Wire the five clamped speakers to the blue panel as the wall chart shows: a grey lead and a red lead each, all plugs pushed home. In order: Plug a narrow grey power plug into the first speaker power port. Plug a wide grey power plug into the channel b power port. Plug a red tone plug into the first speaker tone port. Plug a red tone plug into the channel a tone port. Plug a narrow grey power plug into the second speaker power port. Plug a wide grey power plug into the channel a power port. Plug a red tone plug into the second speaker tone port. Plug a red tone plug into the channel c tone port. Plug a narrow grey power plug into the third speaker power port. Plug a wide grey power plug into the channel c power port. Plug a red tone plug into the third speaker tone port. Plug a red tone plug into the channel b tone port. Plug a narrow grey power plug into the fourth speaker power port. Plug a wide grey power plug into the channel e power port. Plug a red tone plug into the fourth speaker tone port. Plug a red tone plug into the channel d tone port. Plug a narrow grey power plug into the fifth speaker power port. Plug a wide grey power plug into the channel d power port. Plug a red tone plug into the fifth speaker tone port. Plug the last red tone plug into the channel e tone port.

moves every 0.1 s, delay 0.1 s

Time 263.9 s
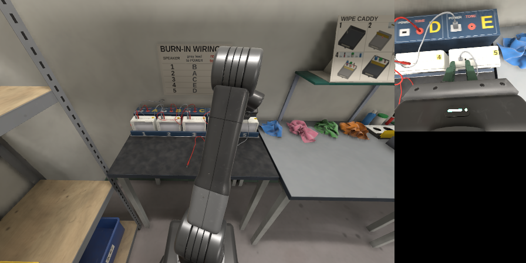C538 R565619438503581558600498497024e520523336 E503538

R479472465487505501500
R475476465484506502500
R474481467483507502500
R473485469483507502500
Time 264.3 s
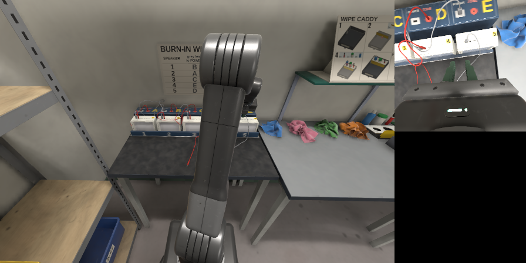C538 R556607424505591542599499490024e513517324 E503538

R472489469483507503500
R472490469483507503540
R472491470483507504540
R471493470483507505540
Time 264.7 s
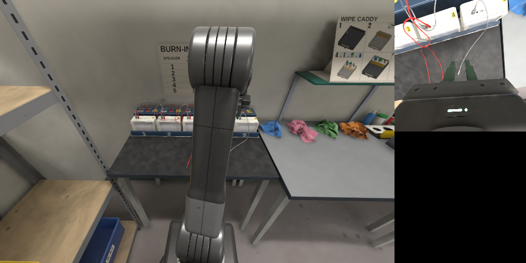C538 R545602410505598518598499479024e508515319 E503538

R472496471483507505540
R474499472484507505540
R477503476484506505540
R481506480485506506540
